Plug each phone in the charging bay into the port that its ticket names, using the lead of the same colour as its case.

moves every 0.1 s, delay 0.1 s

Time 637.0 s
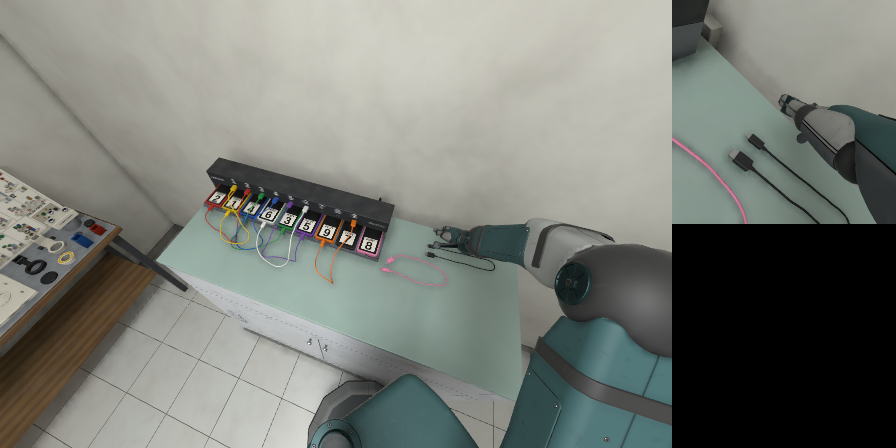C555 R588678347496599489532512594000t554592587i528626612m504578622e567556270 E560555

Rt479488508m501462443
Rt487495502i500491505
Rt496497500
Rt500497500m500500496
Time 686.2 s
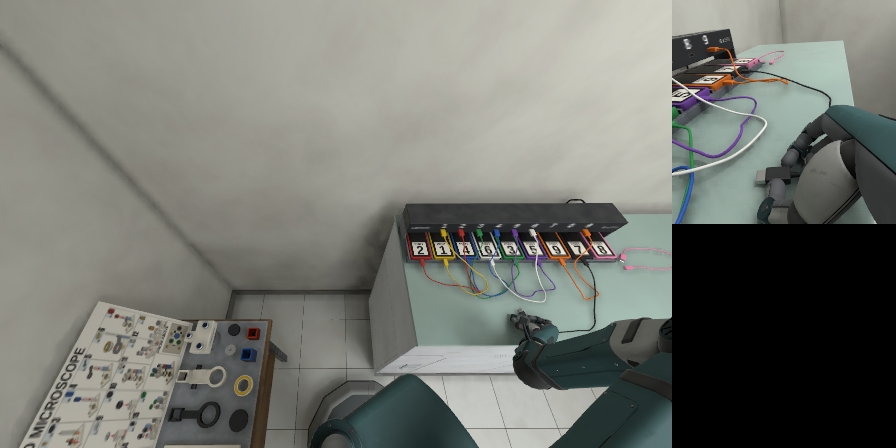C555 R643696303505569572600500494009t519529607i518561608m507544564e605574259 E560555

hold
Ri499501502
Rt500501500
hold
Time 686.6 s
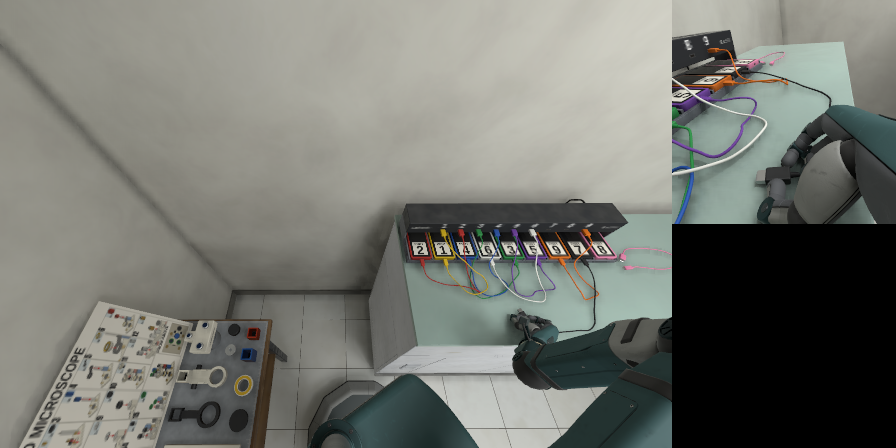C555 R643696303505569572600499494009t519529607i518561608m507544564e605574259 E560555

Rt499501499i500500501m499499510
R498504500t500509496i502492496m500499508
Rt501516492i503485491m500500503
Rt502521489i504481488m500500497
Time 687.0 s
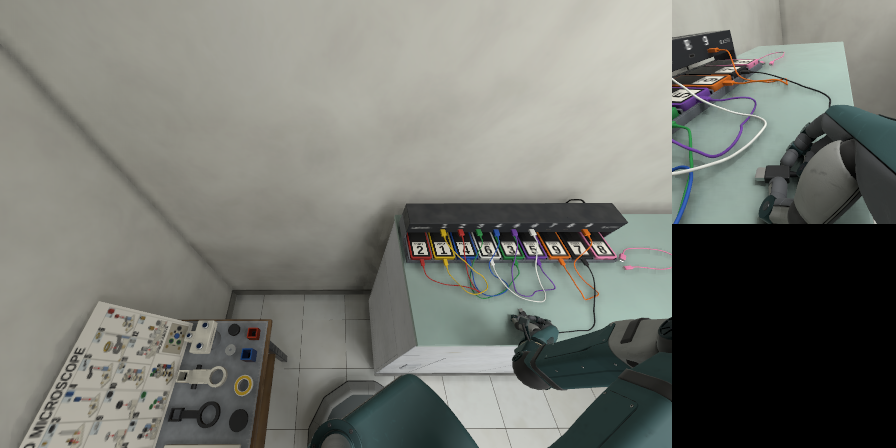C555 R642696303505569572600499494004t519532606i519560607m506543571e605574259 E560555

R499502501i503481488
R499497501t501520489m500500497
R499492501m500500497
R500485500t501519489i504482489m500500497
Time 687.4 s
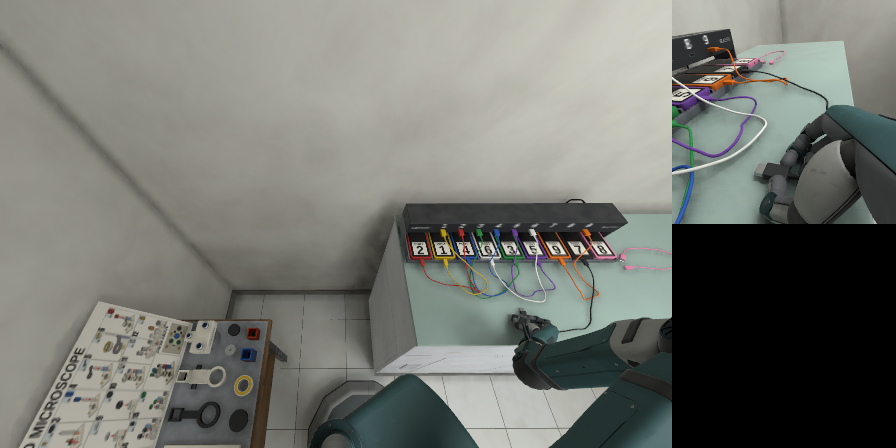C555 R642694303504569572600500494004t519533607i518560608m506543567e604572258 E560555

R500480500t500515492i503486492m500500497
R500479500t500510494i502489494m500500497
R500481500t500509495i502491495m500501498
R500488500
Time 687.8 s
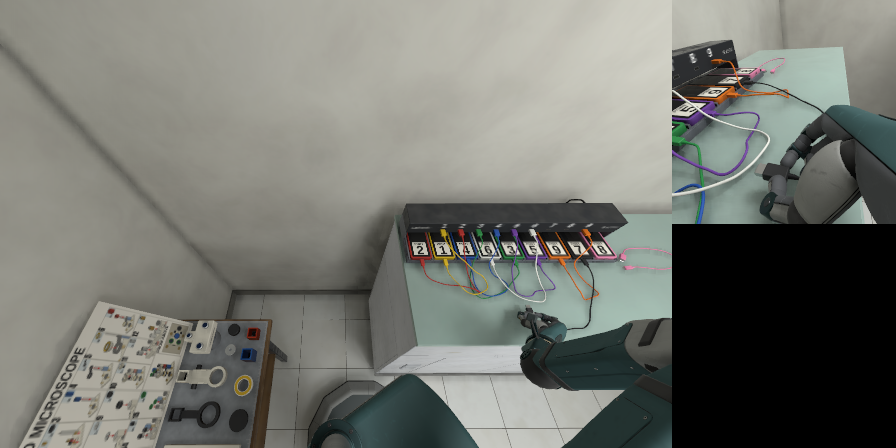C555 R642686303504569572600500494004t519533607i518559608m506544563e601565255 E560555

Rm500502499
hold
hold
R508497510500499500500
R516494520
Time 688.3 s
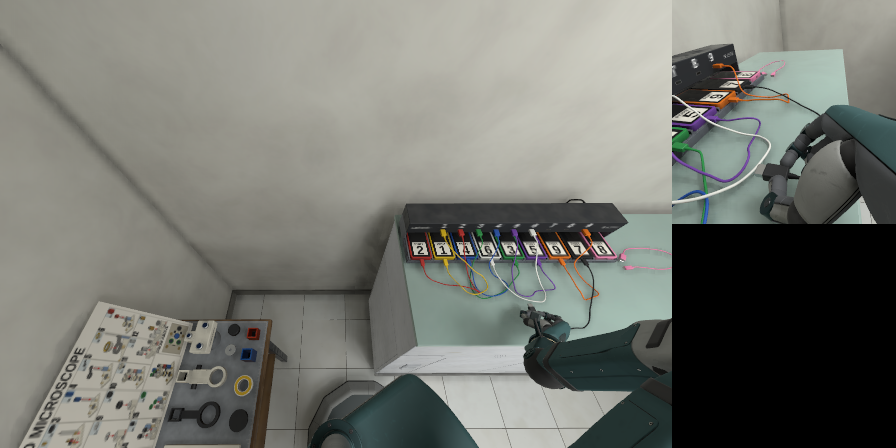C555 R643685303504569572600500494005t519533607i519560608m506545562e600564255 E560555

R524492529499498500500
R529491535499497499500t500510494i502490494
R531489538499497499500
R532488537499498499500t500512493i502488493
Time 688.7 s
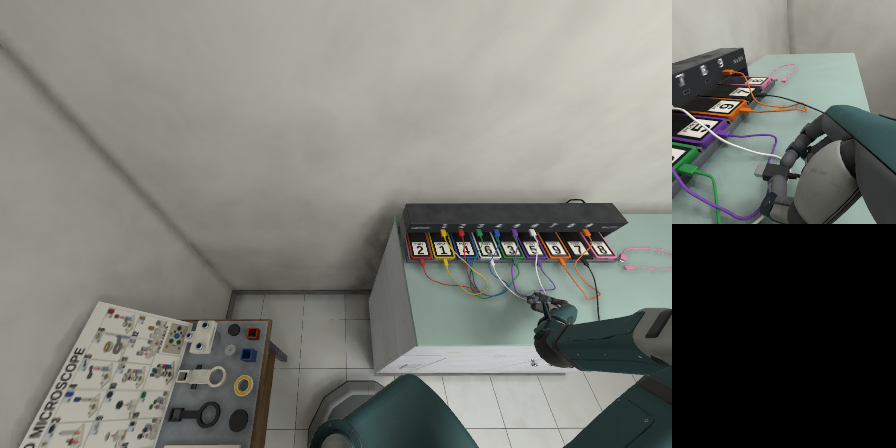C555 R653682316503570571600499497005t519533607i519559608m506545562e600565257 E560555

R532488537499498499500t501514492i502486492
R532489537499498499500t501516491i502484491
R532489537499498499500t501518489i503483489
R532489537499498499500t501520488i503481487
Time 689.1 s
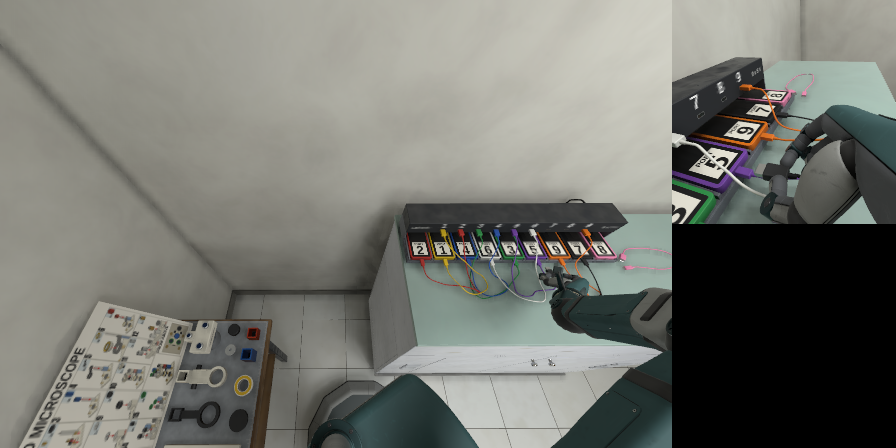C555 R666677333501571570600498501005t519533606i519559608m506545562e601570260 E560555

R532489537499498499500t502520488
R530490536
R523496531500498500500
R514503526
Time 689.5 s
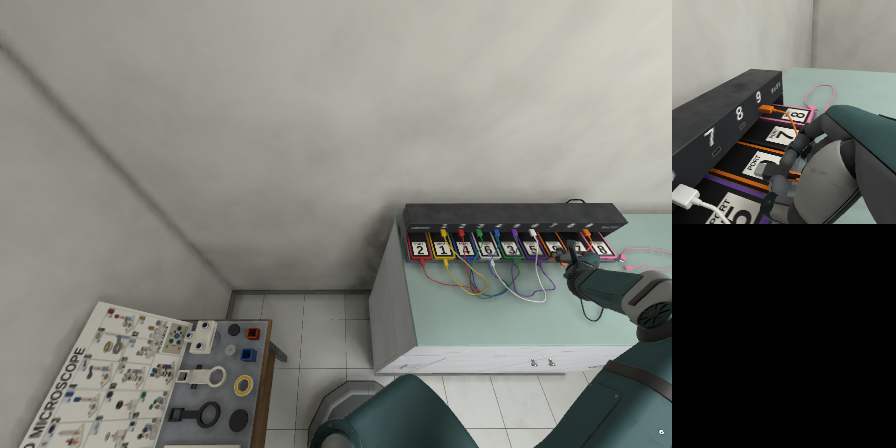C555 R679673348500572569600497503004t519533607i519559608m506545562e604579264 E560555

R507507522500498499500
R503509518500498499500
R501509513t501519489i503483489
R500507509500499500500t501515492i502486492
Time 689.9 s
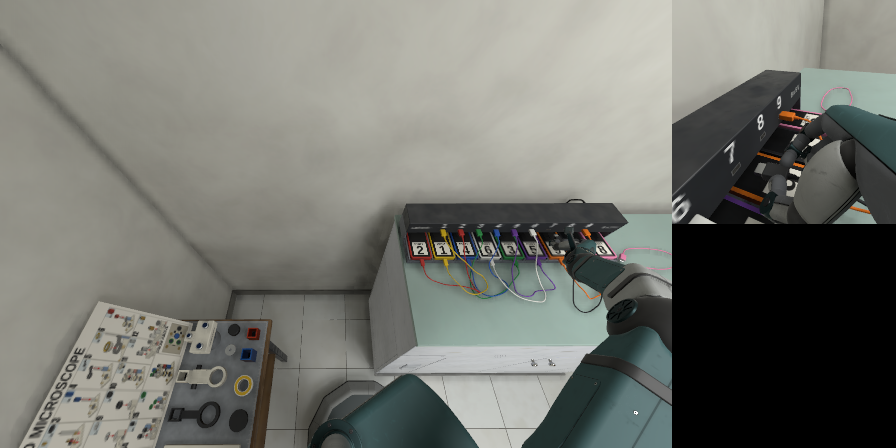C555 R681676357498573568600497506004t519533607i519559608m506545562e605588268 E560555

R500504505t500510494i501490494m500500499
Rt500509495i502491495
hold
Rm500500501
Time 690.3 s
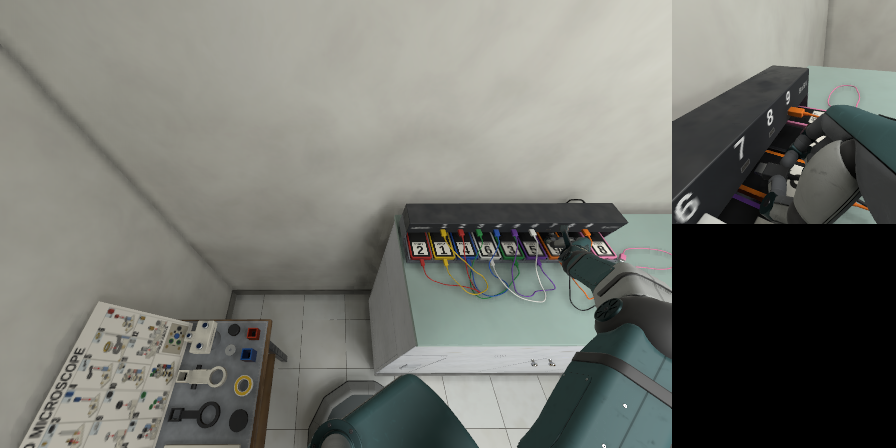C555 R681677359497573568600497507005t519533607i518559608m506545561e605589269 E560555

hold
R500499503
R499499506499499501500
R499499506
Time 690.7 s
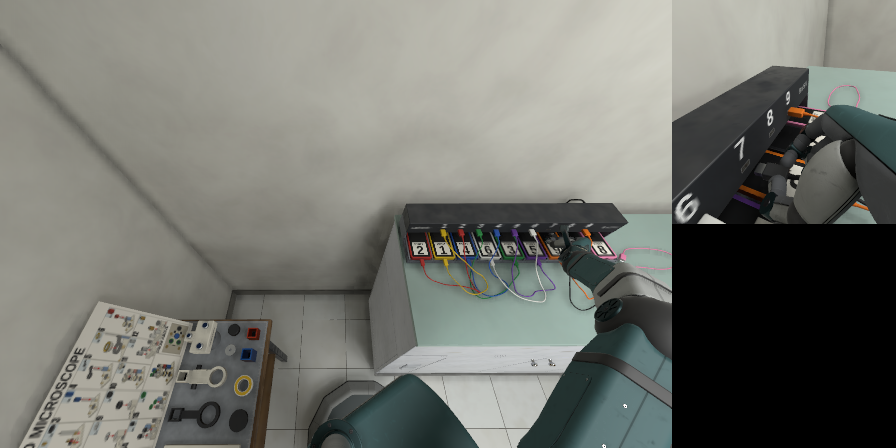C555 R681677360497573568600497507005t519533607i519559608m506545562e605590269 E560555

R500500505
R500500505
R500500504
R500499504
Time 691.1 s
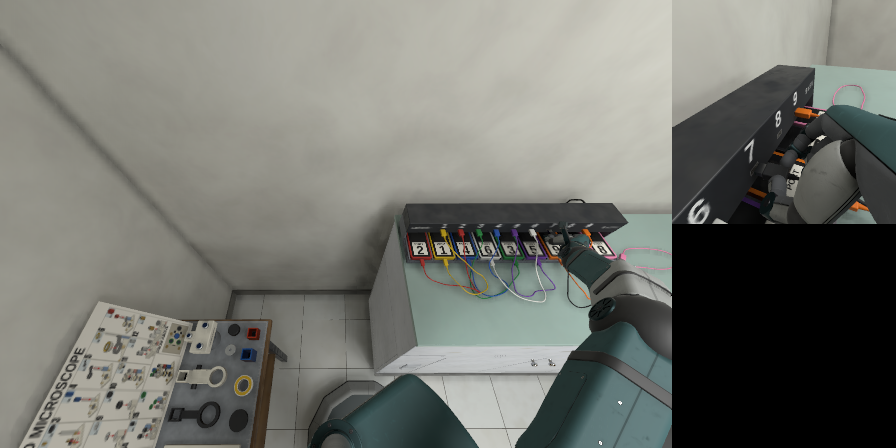C555 R681677363496573568600498508005t519533607i519559608m506545562e605592270 E560555

R500500504500499500500t500510494
Rt500509495
Rt501511494i502489493
R499500502t501513493i502487492
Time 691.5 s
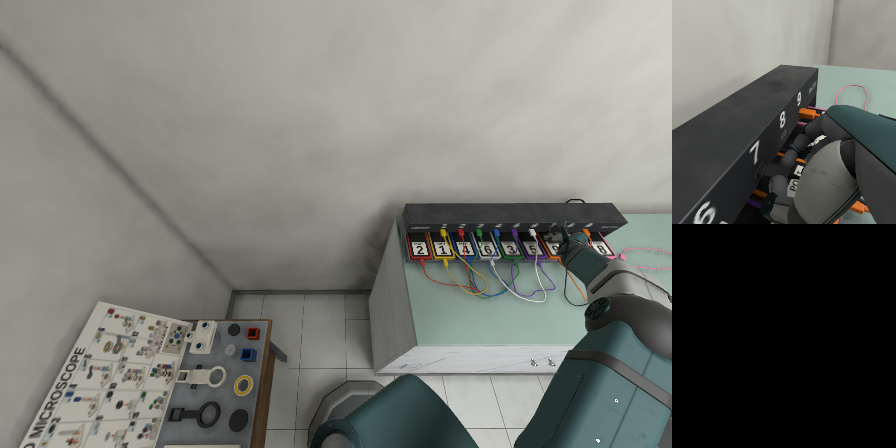C555 R681677364495574567600498509005t519533607i519559608m506545562e604592270 E560555

Rt502515492i503485491
Rt502517490i504483489
Rt502520488i504481487
R498499502i504481488
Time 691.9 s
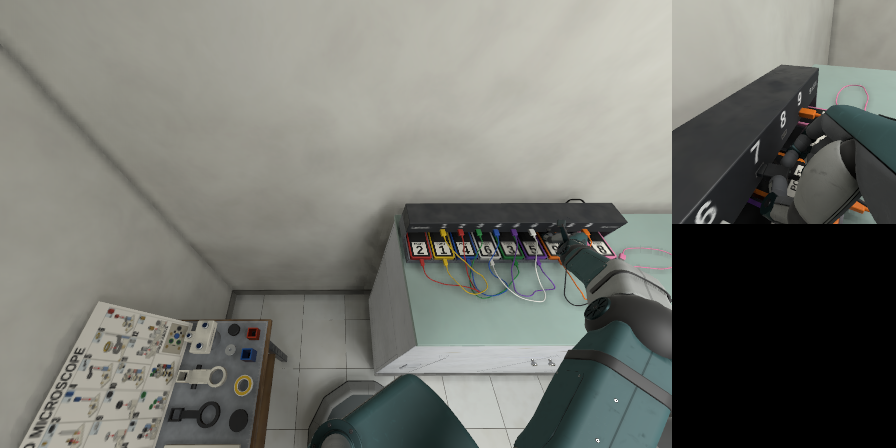C555 R681677364495574568600498509005t519533607i518559608m506545562e604592270 E560555

R497499503t502519489i504482488
R497500504
R498501506
R499501507500499500500
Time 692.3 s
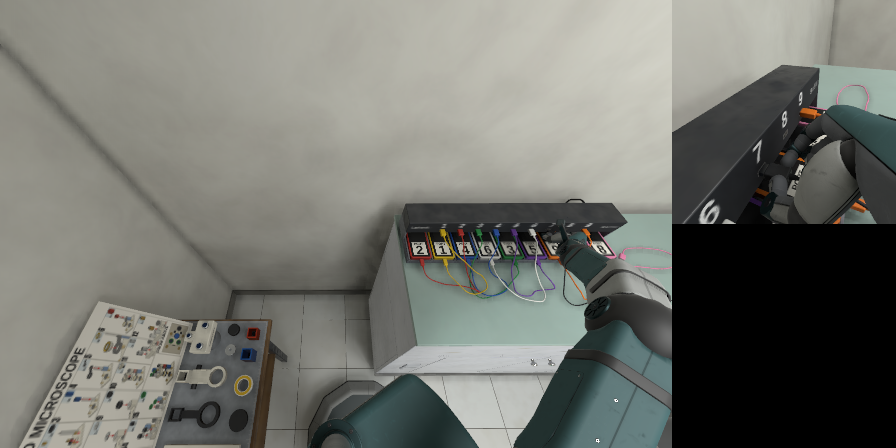C555 R680677364495573568600498509005t519533606i518559608m506545562e604593271 E560555

R499500507
R499500507
R499500508
R499500508
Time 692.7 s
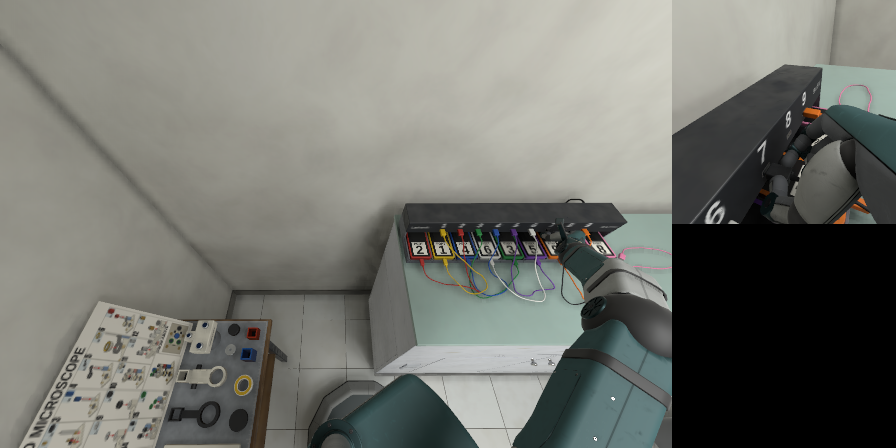C555 R680677366495573568600499509005t518533606i518560608m506545562e604594272 E560555

hold
R500499506500499499500
hold
hold
